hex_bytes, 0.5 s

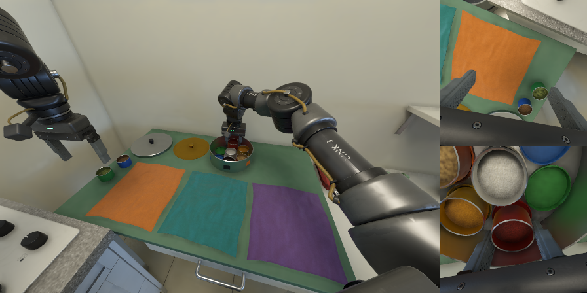R 70 450 627, 4 98 20, -98 0 19, 55. L -381 274 312, 0 100 0, -100 0 9, 110. Base. Head -14 37. Camera 1335, 0 61 80, 100 0 0

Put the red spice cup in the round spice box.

80D7F684E800800800856800800800800800800000800800800800800
